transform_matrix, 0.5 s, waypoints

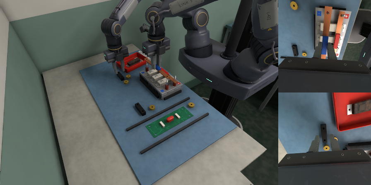R 550 -222 58, -1 0 -100, -100 2 1, 30. L 433 -57 127, 0 0 -100, -100 2 0, 15. Base. Camera 804 458 551, -34 -65 -68, -85 52 -6
right matrix: -0.018 -1.000 -0.011 0.550 -1.000 0.018 0.004 -0.222 -0.004 0.011 -1.000 0.058; gripper: 0.030
left matrix: -0.023 -1.000 -0.003 0.433 -1.000 0.023 0.004 -0.057 -0.004 0.003 -1.000 0.127; gripper: 0.015
base: 0.000 0.000 0.000

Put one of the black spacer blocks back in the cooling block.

right matrix: -0.024 -1.000 0.000 0.551 -1.000 0.024 -0.001 -0.221 0.001 0.000 -1.000 0.051
left matrix: -0.018 -1.000 -0.002 0.434 -1.000 0.018 -0.002 -0.056 0.002 0.002 -1.000 0.128; gripper: 0.000
